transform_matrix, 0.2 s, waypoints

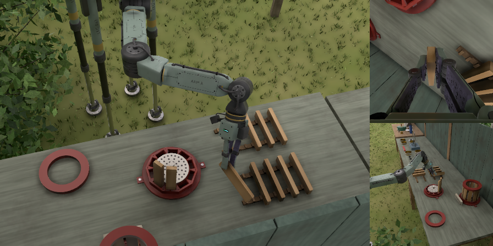R 940 -120 905, 40 -41 -82, -9 87 -49, 13. Base. Camera 1361 -658 2058, -44 37 -82, 59 81 5
matrix: -0.912 -0.092 0.400 0.940 -0.269 0.870 -0.414 -0.120 -0.310 -0.485 -0.818 0.905; gripper: 0.013
base: 0.000 0.000 0.000

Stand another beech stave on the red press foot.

matrix: -0.868 -0.393 0.302 0.930 -0.496 0.683 -0.537 -0.149 0.005 -0.616 -0.788 0.934; gripper: 0.000
